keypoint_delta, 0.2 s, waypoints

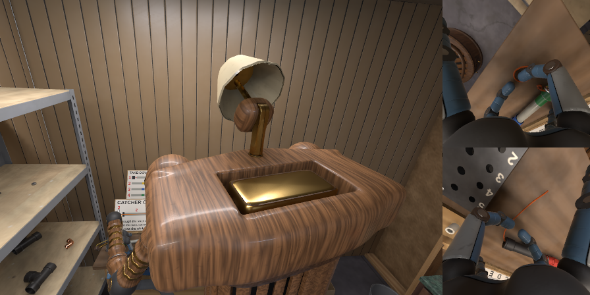R 146 1079 1088, 0 100 0, -100 0 -4, 17, tips 0 -18 163, 146 0 157, 0 18 163, -146 0 157. L -549 1127 903, 0 100 0, -100 0 -1, 17, tips 0 18 163, 146 0 157, 0 -18 163, -146 0 157. Base. Camera 1127, 2 39 92, 100 -5 0

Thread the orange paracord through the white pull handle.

R500510501495499500504499500t500501500i500500500m500500500r501500501 L500500500509500500491500500t500495500i500500501m500505500r499500500 B500500500
